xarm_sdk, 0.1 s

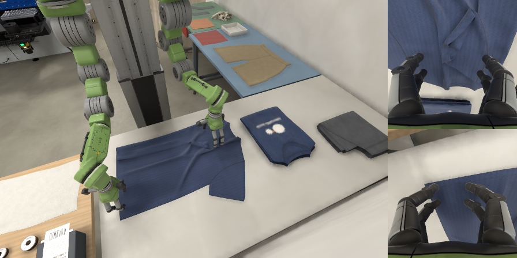R 558 -259 56, 0 0 -100, -98 20 0, 50, tips 18 -33 147, 18 32 146, -18 33 147, -18 -33 147. L 430 242 92, 2 0 -100, -100 1 -2, 114, tips 18 66 148, 18 -64 148, -18 -63 148, -18 63 148. Base. Camera 899 -47 817, -58 23 -78, 38 93 -1
right.set_servo_cartesian([558.3, -258.8, 55.7, -180.0, 0.1, -101.2])
right.set_gripper_position(335)
right.move_thumb(18.2, -33.2, 146.7)
right.move_index(18.4, 32.5, 146.5)
right.move_middle(-18.4, 32.5, 146.6)
right.move_ring(-18.4, -32.9, 146.7)
left.set_servo_cartesian([429.8, 241.6, 91.5, -178.9, -0.1, -90.7])
left.set_gripper_position(768)
left.move_thumb(18.4, 65.9, 147.7)
left.move_index(18.4, -64.1, 148.3)
left.move_middle(-18.4, -63.1, 147.9)
left.move_ring(-18.4, 63.3, 148.0)
base.move(0.0, 0.0, 0.0)

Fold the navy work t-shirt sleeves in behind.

right.set_servo_cartesian([558.5, -258.8, 55.5, -180.0, 0.1, -101.2])
right.set_gripper_position(338)
right.move_thumb(18.2, -33.4, 146.7)
right.move_index(18.4, 32.7, 146.5)
right.move_middle(-18.4, 32.7, 146.6)
right.move_ring(-18.4, -33.2, 146.8)
left.set_servo_cartesian([460.0, 240.3, 107.9, -178.9, -0.1, -90.7])
left.set_gripper_position(789)
left.move_thumb(18.4, 65.9, 146.7)
left.move_index(18.4, -66.1, 147.3)
left.move_middle(-18.4, -66.8, 146.6)
left.move_ring(-18.4, 67.0, 146.7)
base.move(0.1, -0.1, 0.0)
